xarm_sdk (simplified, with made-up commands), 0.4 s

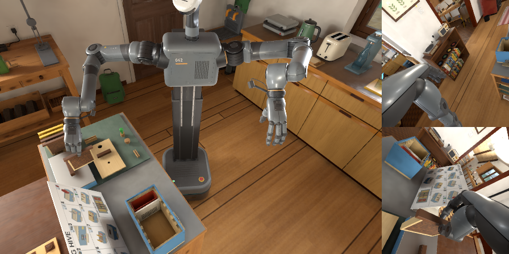R 444 -559 228, 16 -21 -96, 97 22 11, 3, tips 16 32 123, 25 59 125, 6 45 63, -13 42 57. L 557 252 443, 0 0 -100, -100 0 0, 96, tips 17 13 122, 29 -106 123, 6 -107 125, -18 -107 121. Base. Camera 1123 -123 1088, -68 9 -73, 9 99 3
right.set_servo_cartesian([443.6, -559.2, 227.8, 173.4, 13.7, 100.9])
right.set_gripper_position(27)
right.move_thumb(16.2, 32.2, 123.2)
right.move_index(24.6, 58.8, 124.6)
right.move_middle(5.6, 44.7, 63.3)
right.move_ring(-13.5, 41.9, 57.2)
left.set_servo_cartesian([557.3, 251.6, 443.3, 180.0, 0.0, -90.0])
left.set_gripper_position(850)
left.move_thumb(16.9, 12.6, 122.0)
left.move_index(29.1, -106.0, 123.5)
left.move_middle(5.6, -106.9, 124.6)
left.move_ring(-18.0, -107.0, 121.0)
base.move(0.0, 0.0, 0.0)

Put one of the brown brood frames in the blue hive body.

right.set_servo_cartesian([509.1, -487.1, 238.4, 173.1, 13.7, 100.8])
right.set_gripper_position(3)
right.move_thumb(17.8, 40.3, 120.9)
right.move_index(23.6, 50.8, 121.7)
right.move_middle(5.6, 44.8, 63.2)
right.move_ring(-13.2, 41.2, 58.0)
left.set_servo_cartesian([557.1, 251.7, 443.4, 180.0, 0.0, -90.1])
